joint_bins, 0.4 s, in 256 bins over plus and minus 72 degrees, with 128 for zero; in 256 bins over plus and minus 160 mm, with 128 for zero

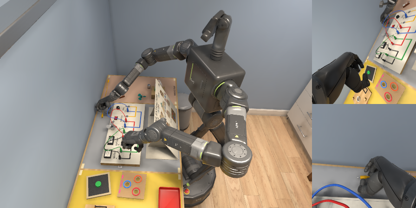R joints 45 48 -70 85 19 -43 107, 571 -276 36, 30 39 -87, 80 -60 0, 13, tips 17 26 106, 18 64 106, 6 44 74, -10 40 66, -22 39 59. L joints 99 59 -104 112 75 -42 8, 486 195 250, 19 8 -98, -65 76 -6, 9, tips 18 -30 106, 18 -64 108, 6 -44 74, -10 -40 66, -21 -39 59. Torso joints 376. Base. Camera 599 761 1118, -26 -66 -70, -94 33 4

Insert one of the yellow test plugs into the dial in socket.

137 133 113 116 157 161 95 8 128 132 127 128 127 128 128 127 128 128 128 128 128 127 128 128 128 128 128 128 128 128 25 128 128 128 128 128 128 128 128 128 128 128 128 128 128 128 128 128 128 128
